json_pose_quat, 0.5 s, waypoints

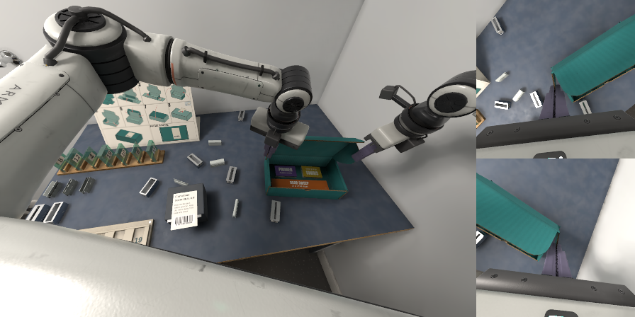R 535 -296 165, 25 3 -97, 54 -84 11, 2. L 491 -13 163, 25 4 -97, -26 -96 -11, 2. Base. Head 12 52. Camera 143 16 562, 60 13 -79, 21 -98 0
{"right": {"position": [0.535, -0.296, 0.165], "rotation": [0.019, 0.950, 0.284, 0.126], "gripper": 0.002}, "left": {"position": [0.491, -0.013, 0.163], "rotation": [0.037, -0.982, 0.139, -0.122], "gripper": 0.002}, "base": [0.000, 0.000, 0.000], "head": [0.209, 0.909]}

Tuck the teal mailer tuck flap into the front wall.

{"right": {"position": [0.521, -0.280, 0.158], "rotation": [-0.009, 0.982, 0.103, 0.157], "gripper": 0.000}, "left": {"position": [0.483, -0.033, 0.157], "rotation": [0.017, -0.986, -0.046, -0.157], "gripper": 0.000}, "head": [0.207, 0.907]}
